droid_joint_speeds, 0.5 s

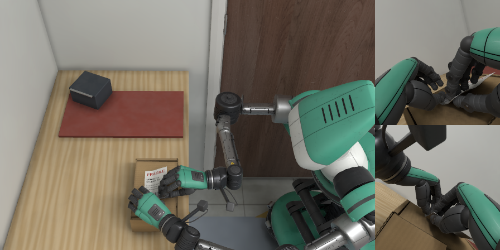R joints 123 22 -85 100 3 -87 84, 757 -4 920, 80 -12 -58, 58 -9 81, 0, tips 15 40 124, 20 51 125, 4 51 125, -13 49 122, -28 49 109. L joints 103 14 -37 55 102 -49 -28, 813 -23 914, 15 -77 -62, -57 44 -69, 10, tips 16 -36 124, 21 -61 125, 4 -60 126, -13 -61 122, -28 -63 109. Torso joints 24. Base. Camera 885 689 2024, -19 -64 -75, -96 28 0

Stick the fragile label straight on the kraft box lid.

[0.00, 0.00, 0.00, 0.00, 0.00, 0.00, 0.00, 1.00, 0.001, 0.000, -0.002, 0.000, 0.000, 0.000, 0.000, 0.000, 0.000, 0.000, 0.000, 0.000, 0.000, 0.000, 0.000, 0.00, 0.00, 0.00, 0.00, 0.00, 0.00, 0.00, 0.84, -0.002, 0.006, 0.000, 0.000, 0.000, 0.000, 0.000, 0.000, 0.000, 0.000, 0.000, 0.000, 0.000, 0.000, 0.000, 0.000, 0.000, 0.000, 0.000]
